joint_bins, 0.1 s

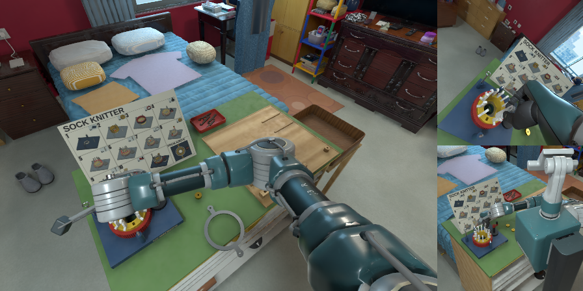R joints 64 15 -87 105 25 -82 76, 493 128 193, 6 1 -100, 96 27 6, 0, tips 15 36 124, 16 56 126, 6 44 66, -10 41 59, -22 40 54. Torso joints 805. Base. Head -20 47. Camera 129 -29 746, 64 -23 -73, -34 -94 0

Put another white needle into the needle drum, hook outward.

126 128 125 127 124 132 126 0 128 128 128 128 128 128 128 128 128 128 128 128 128 128 128 128 128 128 128 128 128
